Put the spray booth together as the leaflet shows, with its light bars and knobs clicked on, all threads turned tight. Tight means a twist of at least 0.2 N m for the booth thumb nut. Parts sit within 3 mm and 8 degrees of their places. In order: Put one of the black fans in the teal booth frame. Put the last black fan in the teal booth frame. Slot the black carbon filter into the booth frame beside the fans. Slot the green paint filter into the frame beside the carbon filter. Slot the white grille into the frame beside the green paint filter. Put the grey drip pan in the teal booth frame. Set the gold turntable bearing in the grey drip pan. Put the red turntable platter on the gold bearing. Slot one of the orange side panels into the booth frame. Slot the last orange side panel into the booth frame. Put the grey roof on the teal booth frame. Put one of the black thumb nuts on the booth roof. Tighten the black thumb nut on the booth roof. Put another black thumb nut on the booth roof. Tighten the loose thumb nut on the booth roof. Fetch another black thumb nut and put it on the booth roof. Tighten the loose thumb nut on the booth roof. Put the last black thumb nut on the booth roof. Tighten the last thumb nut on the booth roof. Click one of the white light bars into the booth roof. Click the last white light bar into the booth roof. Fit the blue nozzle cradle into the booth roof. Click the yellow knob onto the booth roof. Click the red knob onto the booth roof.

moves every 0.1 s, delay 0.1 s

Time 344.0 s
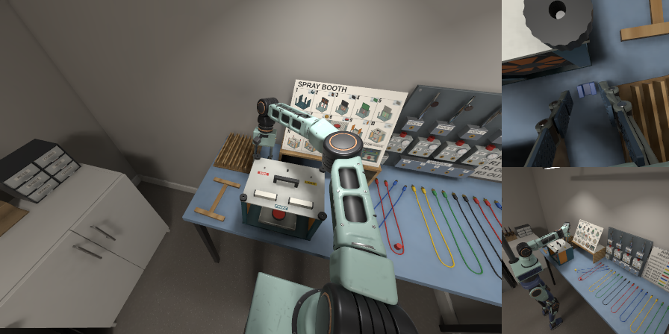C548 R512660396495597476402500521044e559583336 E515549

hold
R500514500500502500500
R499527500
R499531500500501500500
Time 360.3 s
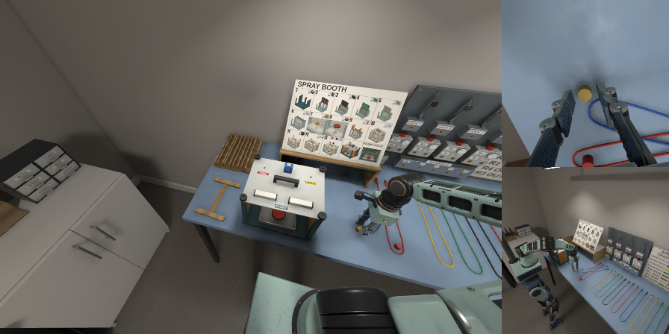C548 R610674326500600500527500596037e622552256 E515549

R500500499500500499463
hold
R500500500500500500500
hold
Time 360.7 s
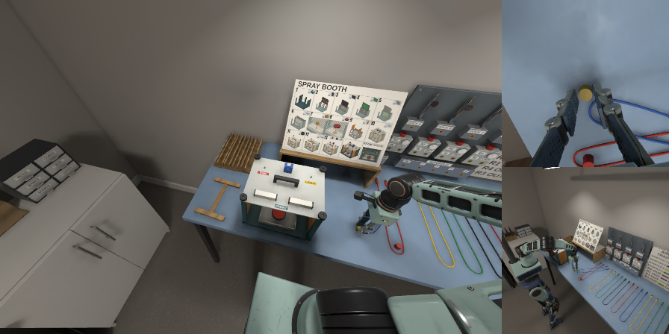C548 R610674326500600500527500596020e622551256 E515549

hold
hold
R500496500
R500477500
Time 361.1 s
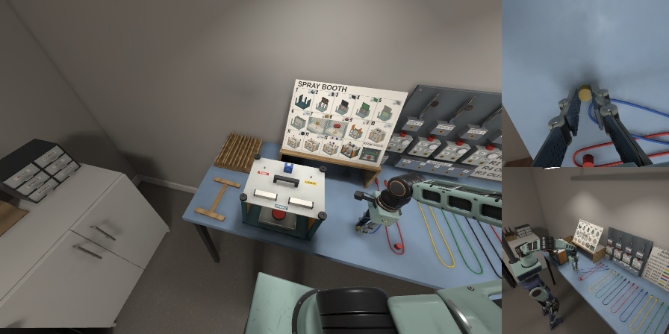C548 R610674326500600500527500596019e622551256 E515549

R499457501e489476486
R494448503500501500500e486474486
R488449506499503501500e485474492
R480454512499506501500e484475502
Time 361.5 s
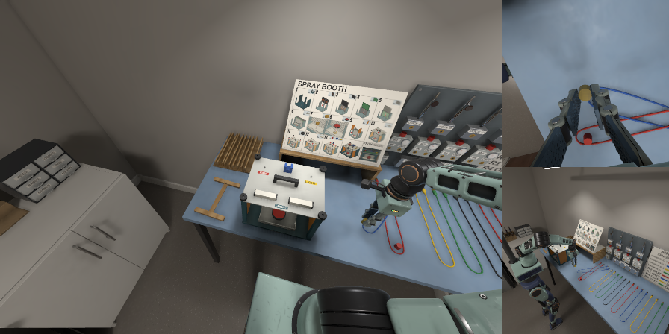C548 R609655327501600501528499596019e618542252 E515549

R472459517500508501500e484477510
R465465521500509500500e483479516
R462470522500510500500e483482521
R461472523499511501500e483484523
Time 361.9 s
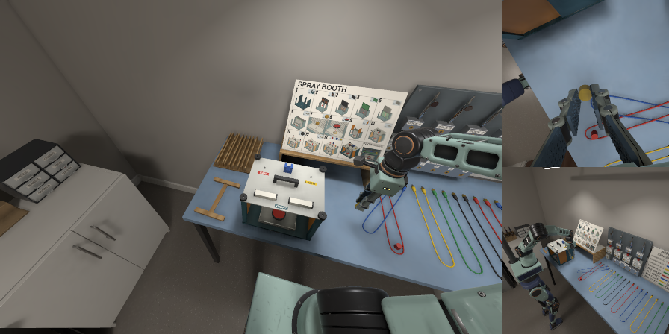C548 R596638335501600500540499592019e610531255 E515549

R461472523500511501500e482485523
R460472523500511501500e481485522
R460472523500511500500e480487522
R461472524500510500500
